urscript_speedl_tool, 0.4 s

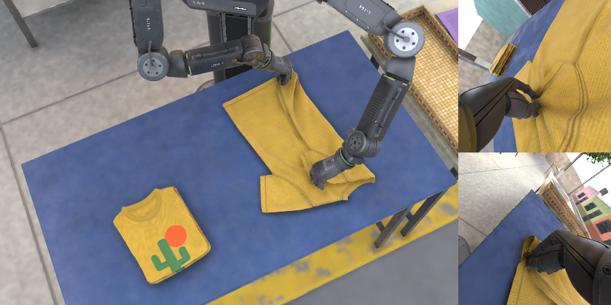R 111 1470 988, 4 99 -13, 96 0 26, 0, tips 14 34 105, 18 45 106, 5 43 106, -11 39 103, -23 40 92. L 219 1473 626, 2 99 -14, 99 0 13, 0, tips 16 -45 101, 19 -56 105, 3 -36 103, -11 -43 103, -23 -45 92. Base. Camera 2268, -4 90 44, 100 4 0

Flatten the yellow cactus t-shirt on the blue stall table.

speedl(in_tool([0.000, 0.000, 0.000, 0.00, 0.00, 0.00]), a=5) # right
rq_move(255) # right
set_thumb([0.000, 0.000, 0.000]) # right
set_index([0.000, 0.000, 0.000]) # right
set_middle([0.000, 0.000, 0.000]) # right
set_ring([0.000, 0.000, 0.000]) # right
set_little([0.000, 0.000, 0.000]) # right
speedl(in_tool([0.000, 0.000, 0.000, 0.00, 0.00, 0.00]), a=5) # left
rq_move(255) # left
set_thumb([-0.003, 0.009, 0.016]) # left
set_index([0.000, 0.000, 0.000]) # left
set_middle([-0.001, -0.002, 0.003]) # left
set_ring([0.000, 0.000, 0.000]) # left
set_little([0.000, 0.000, 0.000]) # left
set_base([0.000, 0.000, 0.000])
